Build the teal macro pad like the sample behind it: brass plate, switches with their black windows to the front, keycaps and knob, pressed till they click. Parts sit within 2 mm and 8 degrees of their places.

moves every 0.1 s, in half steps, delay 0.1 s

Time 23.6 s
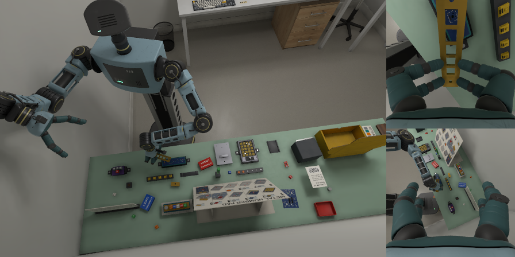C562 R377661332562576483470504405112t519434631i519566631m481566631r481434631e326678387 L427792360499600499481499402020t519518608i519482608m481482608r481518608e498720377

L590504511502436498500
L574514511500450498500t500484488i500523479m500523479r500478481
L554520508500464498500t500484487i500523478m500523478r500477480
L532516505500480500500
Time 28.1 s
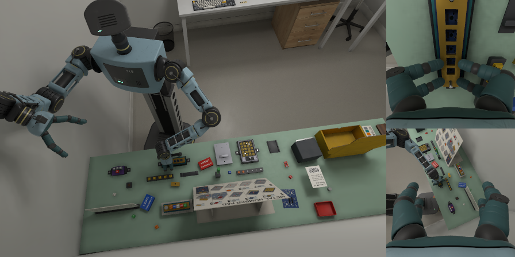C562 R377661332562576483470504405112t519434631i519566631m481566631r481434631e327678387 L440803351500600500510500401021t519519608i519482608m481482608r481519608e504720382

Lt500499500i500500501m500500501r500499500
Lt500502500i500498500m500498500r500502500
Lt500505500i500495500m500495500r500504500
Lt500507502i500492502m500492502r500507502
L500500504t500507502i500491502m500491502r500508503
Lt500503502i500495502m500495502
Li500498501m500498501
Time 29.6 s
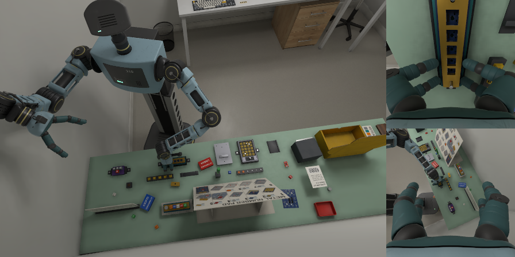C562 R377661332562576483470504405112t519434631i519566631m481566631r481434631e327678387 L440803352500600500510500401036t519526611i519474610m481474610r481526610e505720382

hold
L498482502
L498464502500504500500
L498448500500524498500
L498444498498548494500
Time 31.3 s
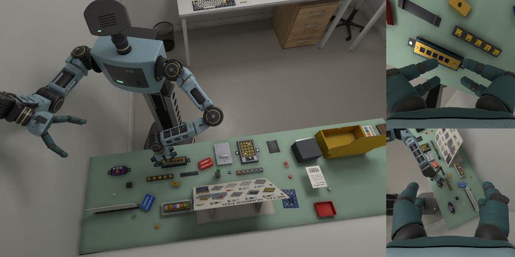C562 R377661332562576483470504405112t519434631i519566631m481566631r481434631e326678387 L439781346506599486409500459036t519526611i519474610m481474610r481526610e507708376

L495488472490578498500
L495494472490578500500
L495498470490578502500
L495500470490578502500
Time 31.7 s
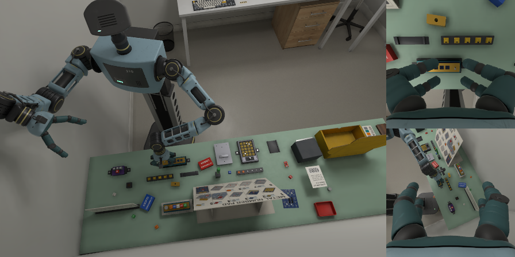C562 R377661332562576483470504405112t519434631i519566631m481566631r481434631e326678387 L438779341500598479400500502036t519526611i519474610m481474610r481526610e509705376

L495506470490576502500
L495512470490576504500
L495516472490578506500
L497520474490578506500
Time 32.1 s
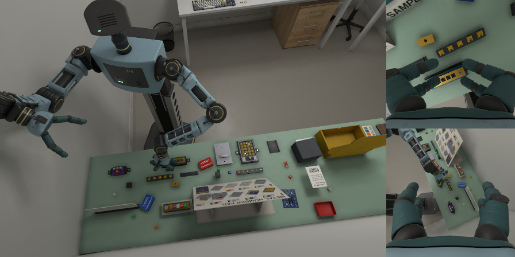C562 R377661332562576483470504405112t519434631i519566631m481566631r481434631e326678387 L437781336489597477410500544036t519526611i519474610m481474610r481526610e511703377

L499526478490578508500
L499532482492578508500
L499536486494578508500
L498538488494578510500
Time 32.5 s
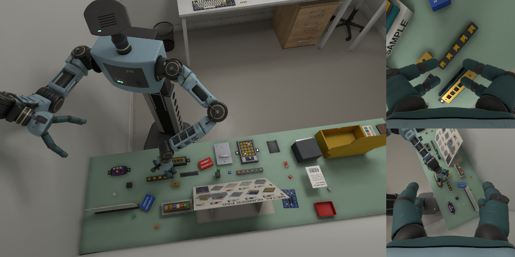C562 R377661332562576483470504405112t519434631i519566631m481566631r481434631e326678387 L437786331474595481442500581036t519526611i519474610m481474610r481526610e511703378

L498542490494578510500
L500546492496574510500
L500548494496562508500
L500546498498544506500
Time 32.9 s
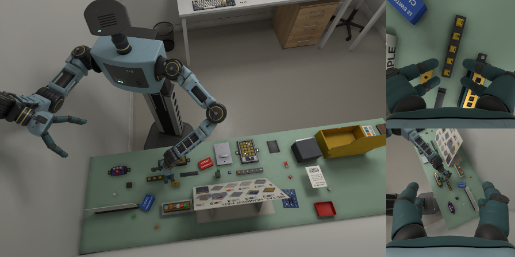C562 R377661331562576483470504405112t519434631i519566631m481566631r481434631e326678387 L436793330463593493479499598036t519526611i519474610m481474610r481526610e509705376

L500534500498526504500
hold
hold
hold
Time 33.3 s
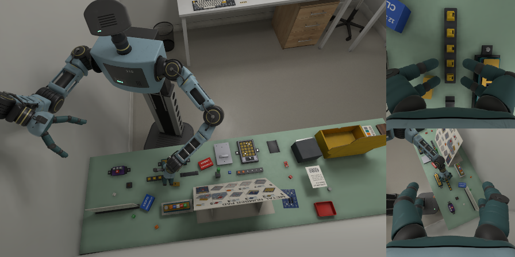C562 R377661332562576483470504405112t519434631i519566631m481566631r481434631e326678387 L436798330461592496490500600036t519526611i519474610m481474610r481526610e507707376

hold
hold
L500508502t500497499i500504499m500504499r500496499
L502516502
L502522502500498500500t500497499e488506492
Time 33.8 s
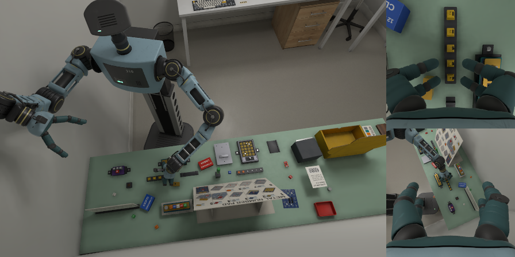C562 R377661332562576483470504405112t519434631i519566631m481566631r481434631e326678387 L437799330461592496490500600032t519524610i519476610m481476610r481524610e507708376

L500524502t500494499i500506499m500506499r500494499
L500518502t500496498i500505498m500505498r500495498
L498512502t500490493i500515490m500515490r500485490
Lt500496498i500506497m500506497r500494497
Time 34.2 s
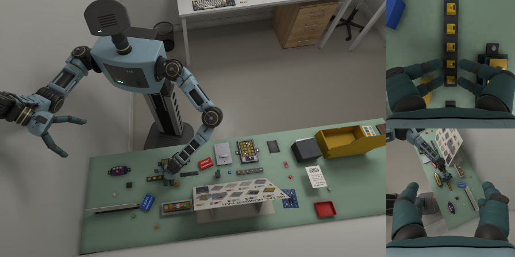C562 R377661331562576483470504405112t519434631i519566631m481566631r481434631e327678387 L437803330461592496489500599014t519516607i519486605m481486605r481513605e505709375

Lt500492496i500512493m500512493r500488493
Lt500503503i500494505m500494505r500506505
hold
hold
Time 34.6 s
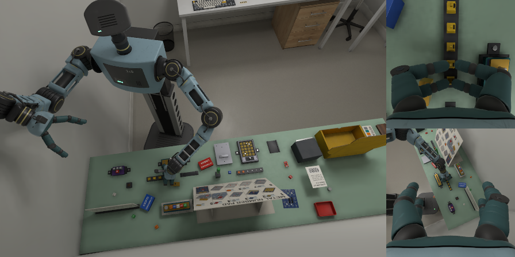C562 R377661332562576483470504405112t519434631i519566631m481566631r481434631e327678387 L437803330461592496489500599017t519517609i519485608m481485608r481515607e505709375

Lt500496501i500503502m500503502r500497503
Lt500495500i500504501m500504501r500496501
Lt500495499i500505500m500505500r500495500
Lt500495500i500505500m500505500r500495500
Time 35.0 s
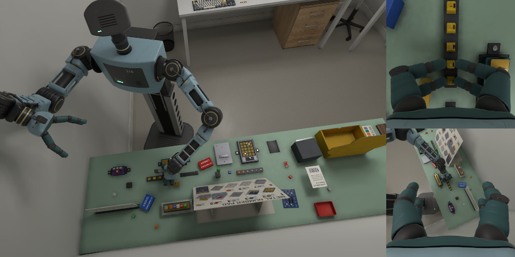C562 R377661331562576483470504405112t519434631i519566631m481566631r481434631e327678387 L437803330461592496489500599010t519513609i519487609m481487609r481512609e505709375

Lt500495500i500505500m500505500r500495500
Lt500495500i500505500m500503500r500497500
Lt500495500i500505500m500499500r500501500
Lt500500499i500500499m500502499r500498499
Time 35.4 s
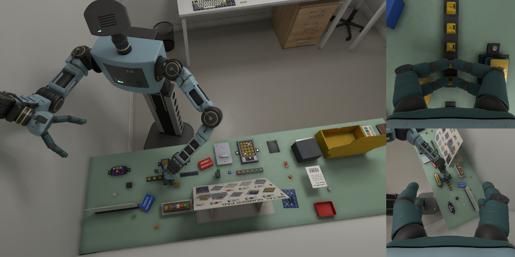C562 R377661332562576483470504405112t519434631i519566631m481566631r481434631e327678387 L437803330461592496489500599000t519507609i519493609m481490609r481510609e505709375

Lt500500499i500502498m500504498r500496498
Li500501498m500503498r500497498
L500490502t500499499i500503498m500505497r500495497
L500474502
L509456514500500502500
L527442539500500506500i500499500m500503498r500497498
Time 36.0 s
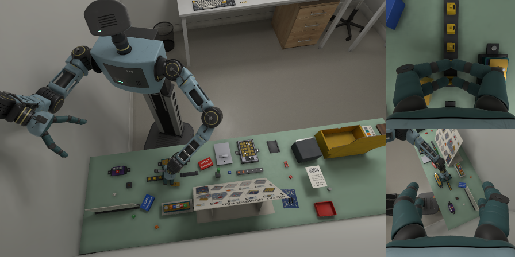C562 R377662331562576483470504405112t519434631i519566631m481566631r481434631e327678387 L437800330461592496489500599000t519507608i519494608m481490609r481510609e507707375

L546444568498502512500i500499500
L563452590497502518500
L570468603499502520500i500502499m500504498r500496498
L570482601499500520500t500498498i500504497m500506496r500494496
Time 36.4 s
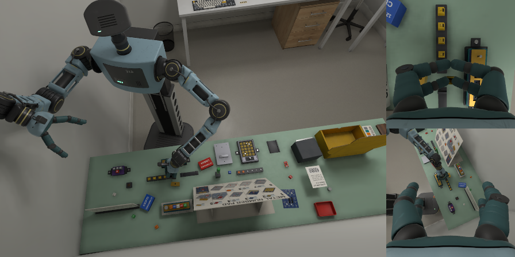C562 R377661332562576483470504405112t519434631i519566631m481566631r481434631e327678387 L444792340455589495490501599000t519507608i519493608m481490609r481510609e519700386

L557500582499500516500i500505497m500507495r500493495
L536520555t500499500i500502499m500505497r500495497
L517526531t500500501i500499500m500503498r500497498
L507522514
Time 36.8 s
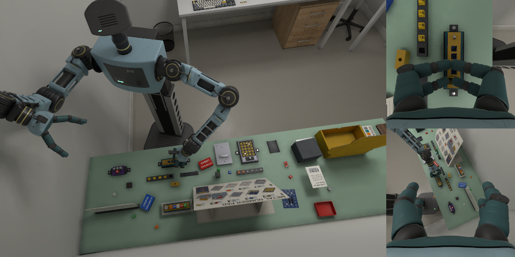C562 R377661332562576483470504405112t519434631i519566631m481566631r481434631e327678387 L453793352448585494490500599000t519507608i519494607m481490609r481510609e525696394

L502510506
Lt500499499i500502499m500504497r500496497
Lt500498498i500504498m500506496r500494496
Li500505497m500507495r500493495
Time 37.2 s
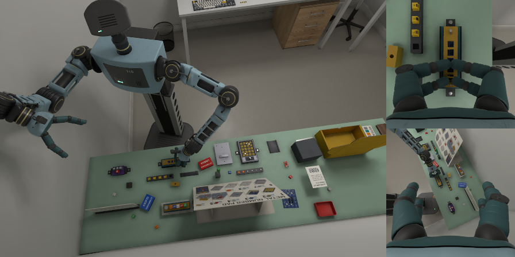C562 R377661332562576483470504405112t519434631i519566631m481566631r481434631e327678387 L453795353447585495490500599000t519507608i519493607m481490609r481510609e525696394

Lt500499499i500502499m500505497r500495497
L498504502t500501500i500499500m500503498r500497498
L496510502
L498512502
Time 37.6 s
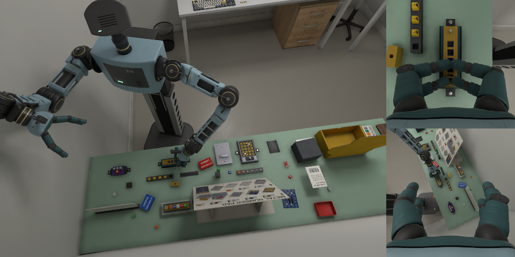C562 R377661331562576483470504405112t519434631i519566631m481566631r481434631e327678387 L453796353447585495490500599000t519508608i519493608m481490609r481510609e524697393

L500510502t500499500i500501500m500504498r500496498
L502508502t500497499i500504498m500506496r500494496
L502506502t500497498i500505497m500507495r500493495
L502504502t500499500i500502499m500505497r500495497
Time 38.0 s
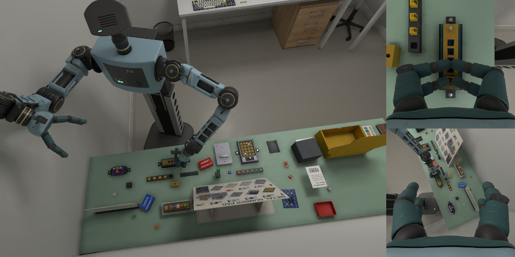C562 R377661332562576483470504405112t519434631i519566631m481566631r481434631e327678387 L453797353447585495490500599000t519507608i519494607m481490609r481510609e524698393

L502504502t500501500i500499500m500503498r500497498
hold
hold
Lt500499500i500501500m500504498r500496498
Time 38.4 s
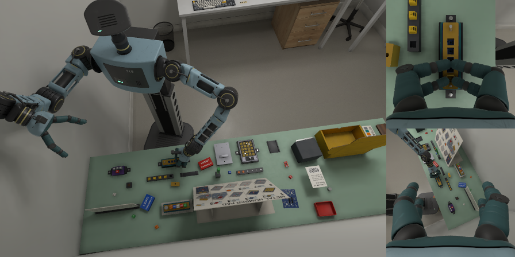C562 R377662331562576483470504405112t519434631i519566631m481566631r481434631e327678387 L454798353447585495490500599000t519508608i519493608m481490609r481510609e524698393

Lt500497499i500504498m500506496r500494496
Lt500497498i500505497m500507495r500493495
Lt500499499i500502498m500505496r500495496
L498500502t500501500i500499500m500503498r500497498
L496504502
L494510502
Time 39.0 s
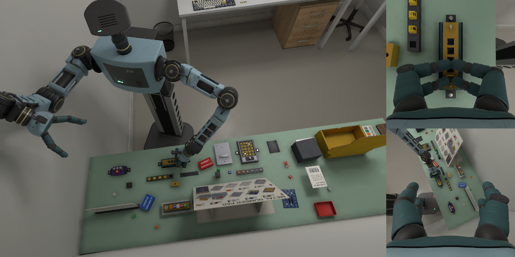C562 R377661332562576483470504405112t519434631i519566631m481566631r481434631e327678387 L454798353448585495490500599000t519508608i519493607m481490609r481510609e524698393

L492514502t500498499i500502499m500504497r500495497
L492514502t500497498i500504497m500507495r500493495
L492516502
L492520502t500499500i500501499m500504498r500496498
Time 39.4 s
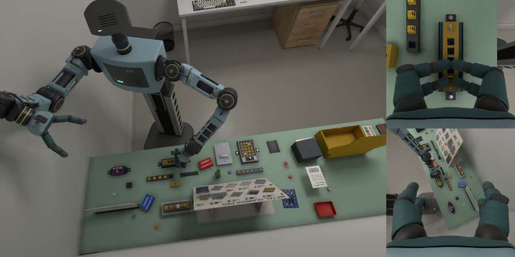C562 R377661332562576483470504405112t519434631i519566631m481566631r481434631e327678387 L453799353448585494490500599000t519507607i519494607m481490608r481510608e523699392

L490524502t500501501i500499501m500503500r500497500
L490526502
L490526502
L488530504t500499499i500502499m500504501r500495501
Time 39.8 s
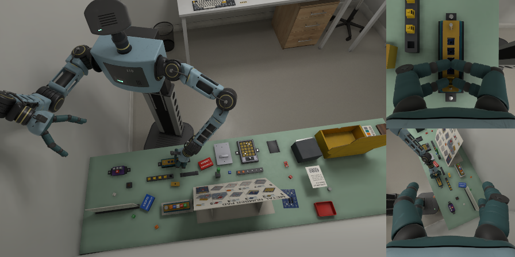C562 R377661332562576483470504405112t519434631i519566631m481566631r481434631e327678387 L453800352449586494489501599000t519508608i519493608m481490606r481511605e522700391

L500500498500500500500t500497498i500504497m500506500r500493500
L500500502500500504500i500505497m500507500r500492500
hold
L498502502i500503498
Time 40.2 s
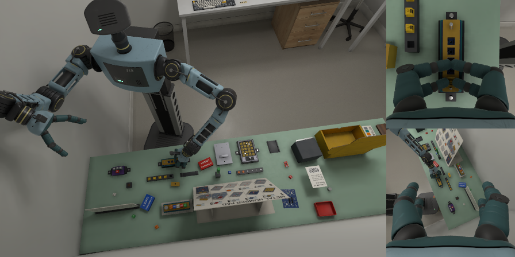C562 R377662332562576483470504405112t519434631i519566631m481566631r481434631e327678387 L453800352450586494489501599000t519507607i519494607m481490607r481511607e523700392

L496504502500502504500
hold
L496504502t500499499
L494488504500502504500t500502500i500499499m500503498r500495498
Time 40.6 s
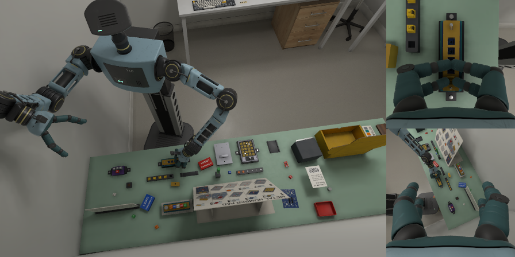C562 R377661332562576483470504405112t519434631i519566631m481566631r481434631e327678387 L453799352449586494490500599000t519507607i519494607m481490608r481511608e523699392

L492472500t500507501i500493501m500497500r500501500
L469460479500500502500t500511502i500488502m500493501r500506501
L444456452500500498500i500489502m500492501r500508501
L417466427500500496500r500506501
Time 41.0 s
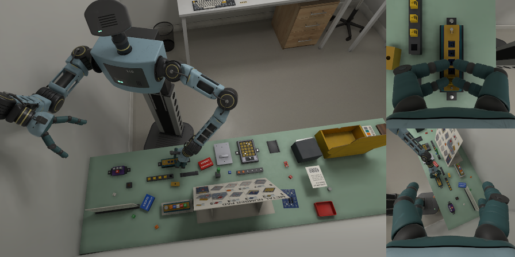C562 R377661331562576483470504405112t519434631i519566631m481566631r481434631e327678387 L451796351448585495490500600012t519515609i519487608m481487608r481514609e523699391

L403478410500500494500
L401492408500500494500i500499500
L407504415500500494500
L430518437
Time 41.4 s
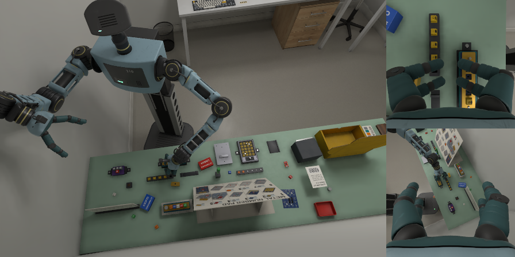C562 R377661331562576483470504405112t519434631i519566631m481566631r481434631e327678387 L436793336450587496491499600020t519518609i519482609m481483609r481518609e512706379

L455528462
L479526483498500498500
hold
L498506500
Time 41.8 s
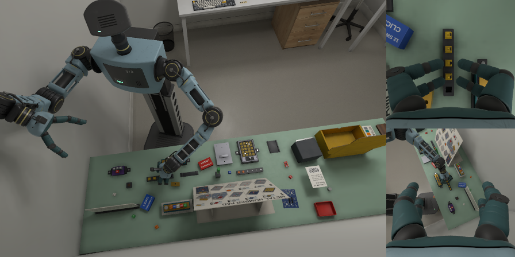C562 R377661332562576483470504405112t519434631i519566631m481566631r481434631e327678387 L429797330452587496491499600020t519518609i519482609m481483609r481518609e505710375

hold
hold
L500508500498498500500
L500516498
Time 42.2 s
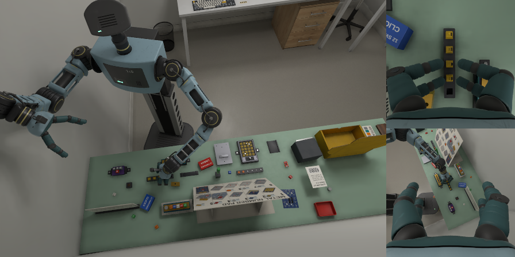C562 R377661331562576483470504405112t519434631i519566631m481566631r481434631e327678387 L429797329452587496490500600020t519518609i519482609m481483609r481518609e505710375

L500524498
L500526500
L500520500
L498512502
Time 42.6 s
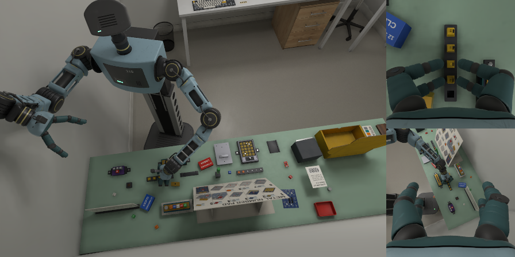C562 R377661332562576483470504405112t519434631i519566631m481566631r481434631e327678387 L429801329452587495490500599020t519518609i519482609m481483609r481518609e503712375

hold
hold
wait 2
Lt500495500i500505500m500505500r500495500
hold
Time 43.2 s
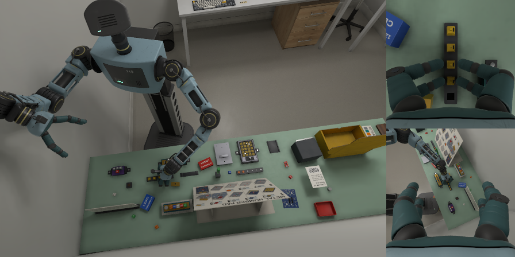C562 R377661332562576483470504405112t519434631i519566631m481566631r481434631e327678387 L429802329452587495490500599018t519517610i519483609m481483609r481517609e503712375

Lt500495500i500505500m500505500r500495500
Lt500495500i500505500m500505500r500495500
Lt500495500i500505500m500505500r500495500
Lt500495500i500505500m500505500r500495500
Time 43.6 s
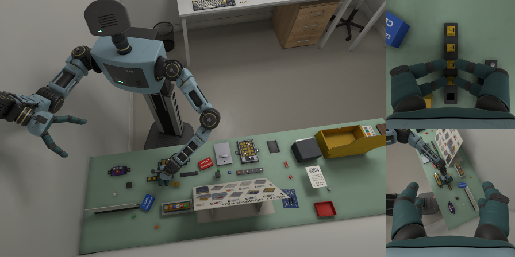C562 R377661332562576483470504405112t519434631i519566631m481566631r481434631e327678387 L429802329452587495490500599005t519510610i519489609m481489609r481511610e503712375

Lt500495499i500505500m500499500r500500499
L500500502t500495500i500505500m500499500
Lt500499499i500501499m500502498r500497498
Li500501498m500504498r500495498
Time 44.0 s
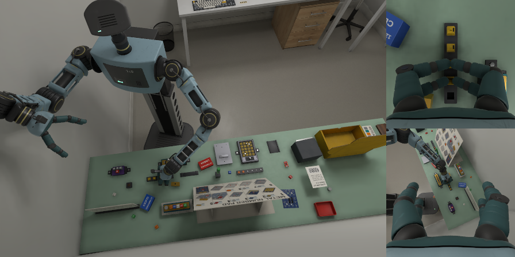C562 R377661332562576483470504405112t519434631i519566631m481566631r481434631e327678387 L429802329452587495490500599000t519506610i519493610m481489609r481511609e503712375

L500488502
L500472502e506482494
L511454514500500502500r500497498
L531442539500500508500
